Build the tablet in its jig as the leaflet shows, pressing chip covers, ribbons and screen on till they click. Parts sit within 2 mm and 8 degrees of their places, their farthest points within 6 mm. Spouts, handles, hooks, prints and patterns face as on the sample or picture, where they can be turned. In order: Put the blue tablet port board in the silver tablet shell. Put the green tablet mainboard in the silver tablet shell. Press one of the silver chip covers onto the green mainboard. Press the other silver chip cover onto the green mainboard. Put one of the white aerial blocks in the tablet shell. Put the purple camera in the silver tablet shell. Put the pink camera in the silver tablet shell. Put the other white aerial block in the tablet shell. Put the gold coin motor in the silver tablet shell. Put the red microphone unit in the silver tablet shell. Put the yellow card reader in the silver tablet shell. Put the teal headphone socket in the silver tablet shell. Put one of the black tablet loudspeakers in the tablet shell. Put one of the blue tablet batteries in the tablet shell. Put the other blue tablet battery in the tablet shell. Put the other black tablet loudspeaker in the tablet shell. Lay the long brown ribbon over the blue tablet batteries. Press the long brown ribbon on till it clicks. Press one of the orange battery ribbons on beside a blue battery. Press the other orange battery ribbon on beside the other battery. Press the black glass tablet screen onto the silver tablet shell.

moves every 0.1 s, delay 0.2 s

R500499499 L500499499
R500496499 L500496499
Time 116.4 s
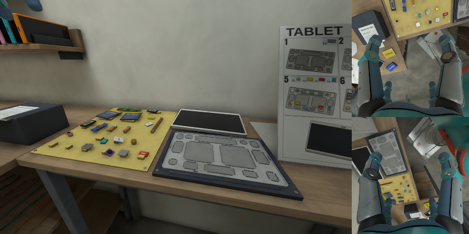C523 R515479280499600500405499468126t500427623i572500623m500572623r428500623e577439315 L436481300499600500595501532126t500573623i573500623m500427623r427500623e388441249 E482523

R500490499e497498502 L500489499e499500502
R501482498e496493502 L501481499e499495504
R501476498e497486501 L501476499e500489503
R501473499e498483500 L501473498e502486502
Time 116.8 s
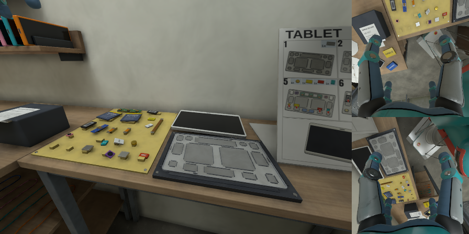C523 R514472280499600500405499468126t500427623i572500623m500572623r428500623e575434315 L435474300499600500595501532126t500573623i573500623m500427623r427500623e387437249 E482523

R500473499e498482499 L500472499e502484501
R500477499e498484499 L500477499e501485501
R500479499e499484500 L500480499e501486501
R500479499e499484500 L500479500e501485501
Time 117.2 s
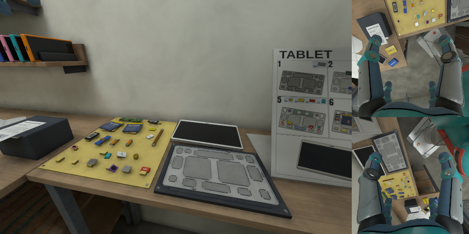C524 R513474285499600500405499469126t500427623i572500623m500572623r428500623e573440319 L435475306499600500595501531126t500573623i573500623m500427623r427500623e386443256 E482523

R500479499e499484500 L500479500e501485501
R500482500e499486501 L501481499e500487501
R500487500e499489501 L501487499e499491501
Re499496501 Le499498501
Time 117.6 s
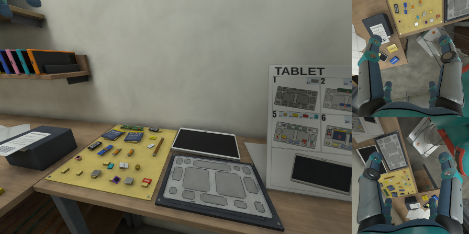C524 R513478278499600499405499468126t500427623i572500623m500572623r428500623e573445313 L435479299499600500595501531126t500573623i573500623m500427623r427500623e388449249 E482523

L500499499
hold
hold
hold
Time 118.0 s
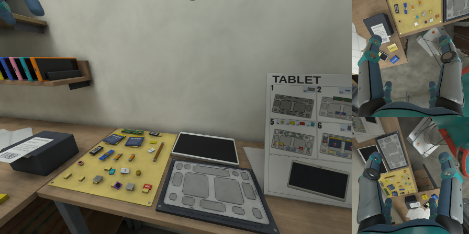C523 R513484284499600499406499467126t500427623i572500623m500572623r428500623e572451320 L435485304499600499594501533126t500573623i573500623m500427623r427500623e388455254 E482523

hold
Li504500498r496500498
Li512500494r488500494
Li515500492r485500492
Li516500491r484500491
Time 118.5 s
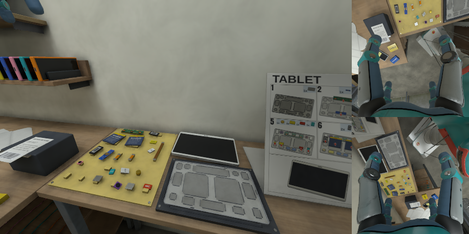C523 R513483284499600499406499467126t500427623i572500623m500572623r428500623e572450320 L435485304499600500594501533126t500573623i574500622m500427623r426500622e388455254 E482523

Li513500491r487500491
Li510500492r490500492
hold
hold
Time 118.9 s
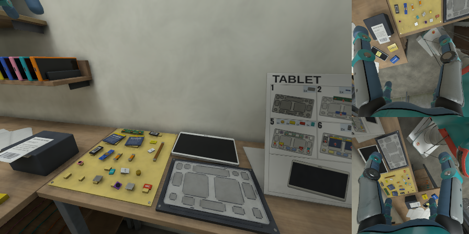C523 R513483284499600500406499467126t500427623i572500623m500572623r428500623e572450320 L435485304499600500594501533126t500573623i592500612m500427623r408500612e388455254 E482523

hold
L501499499500500499500
L504500498499499497500
L507501497498497495500
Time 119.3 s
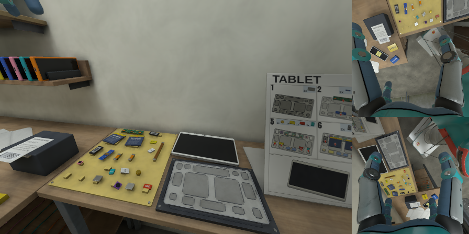C523 R513483284499600500406499467126t500427623i572500623m500572623r428500623e572450320 L435485304499600500594501533126t500573623i596500608m500427623r404500608e388455254 E482523

L510502495498495492500
L514503494497494489500
L517503493495493486500e495506497
L520502491493491484500
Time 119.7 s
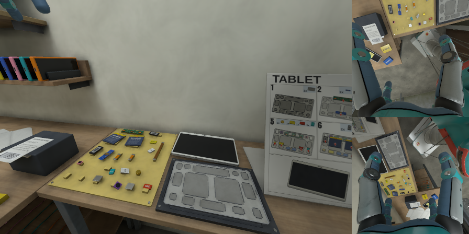C523 R513483284499600500406499467126t500427623i572500623m500572623r428500623e572450320 L438486302509600497592492538126t500573623i596500608m500427623r404500608e387456254 E482523

L522500490491489482500
L525497489489487480500
L526492488486485477500e492513495
L526487488483484476500
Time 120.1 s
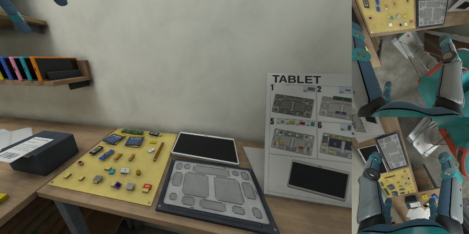C523 R513483284499600500406499467126t500427623i572500623m500572623r428500623e572450320 L448487299535593490581475553126t500573623i596500608m500427623r404500608e385460253 E482523

L525482489480482475500
L524477491476481473500
L520471494472480472500
L515465497468480472500e491518491
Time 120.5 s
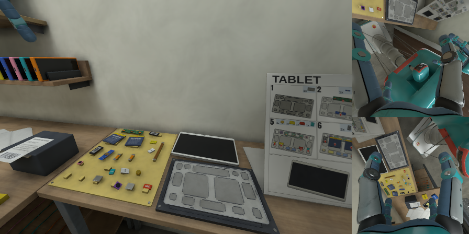C523 R513483284499600500406499467126t500427623i572500623m500572623r428500623e572450320 L461481294570569482552468579126t500573623i596500608m500427623r404500608e381467251 E482523

L509460501464480471500e489518487
L501456508460481469500e490520487
L493456515458483469500e491519487
L486457522455484468500e491518486
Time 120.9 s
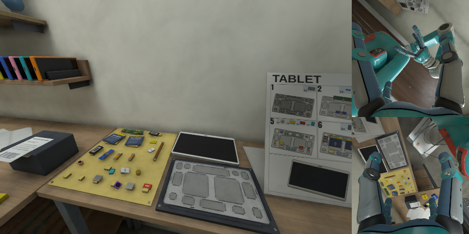C523 R513483284499600500406499467126t500427623i572500623m500572623r428500623e572450320 L467464294597521485515499599126t500573623i596500608m500427623r404500608e377475246 E482523

L478460528454485468500
L472467534454485469500
L471477536456486471500
L472487537458486474500e494505489
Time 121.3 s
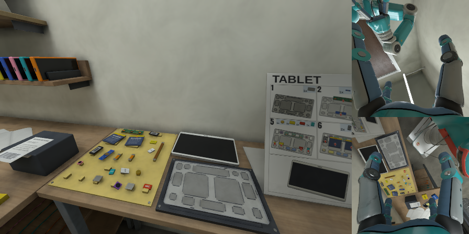C523 R513483284499600499406499467126t500427623i572500623m500572623r428500623e572450320 L459445306595471513506559581126t500573623i596500608m500427623r404500608e374483241 E482523

L474497536461486477500e495500491
L476508533464486481500
L478517529464486485500
L481524523465486488500
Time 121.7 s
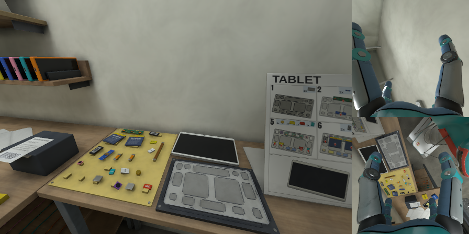C523 R513483284499600500406499467126t500427623i572500623m500572623r428500623e572450320 L446441323573459555524590536126t500573623i596500608m500427623r404500608e371485236 E482523

L483530517465486490500e496497493
L485537511465487492500e497497495
L486543504465488494500e497494495
L487546496465489495500e497494494
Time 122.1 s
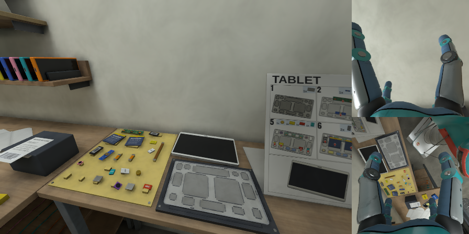C523 R513483284499600500406499467126t500427623i572500623m500572623r428500623e572450320 L437454333553485584539592492126t500573623i596500608m500427623r404500608e369484233 E482523

L489547488466489497500e497494494
L490548481466490499500e497494494
L491547474467491500500e497495494
L491544469468491502500e498496496
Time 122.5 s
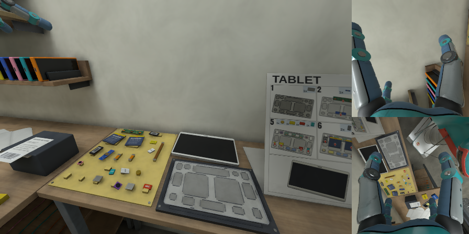C523 R513483284499600500406499467126t500427623i572500623m500572623r428500623e572450320 L432476331538528588550574455126t500573623i596500608m500427623r404500608e368481230 E482523

L491540464469492504500e498495496
L491534460471494504500e498495495
L491531458472494505500e498496496
L491526457474495506500e499495497
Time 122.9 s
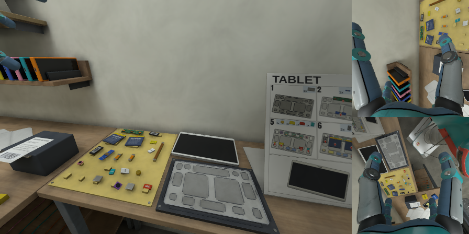C523 R513483284499600500406499467126t500427623i572500623m500572623r428500623e572450320 L427497316526567569556548432126t500573623i596500608m500427623r404500608e367479227 E482523

L491521458476496506500e500495498
L490516459478497507500e500496498
L490512461480498507500e499497497
L491508464482498506500e499497497
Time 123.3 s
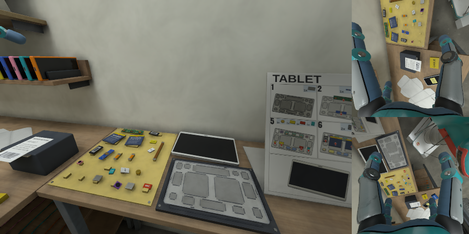C523 R513483284499600500406499467126t500427623i572500623m500572623r428500623e572450320 L423508297516590540558524422126t500573623i596500608m500427623r404500608e366477225 E482523

L492506468484498506500e499498498
L492503472486499506500e500499500
L493501476488500505500
L494500480490500504500
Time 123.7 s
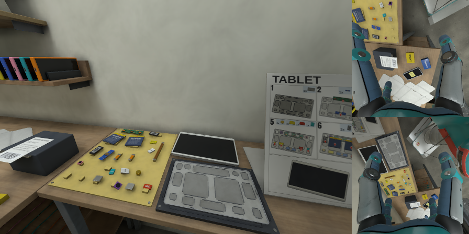C523 R513483284499600500406499467126t500427623i572500623m500572623r428500623e572450320 L419513281506599515559508420126t500573623i596500608m500427623r404500608e366476224 E482523

L495499485493499503500
L497499489495499503500
L499499493
hold
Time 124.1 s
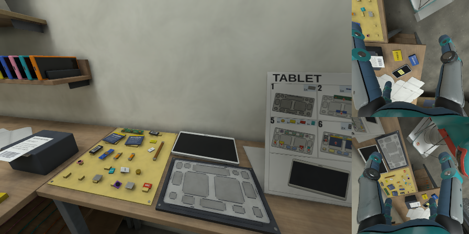C524 R512479278499600500405499468126t500427623i572500623m500572623r428500623e571446313 L415509268501600502559501419126t500573623i596500608m500427623r404500608e363470218 E482523

hold
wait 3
L500498499
L501497499
hold
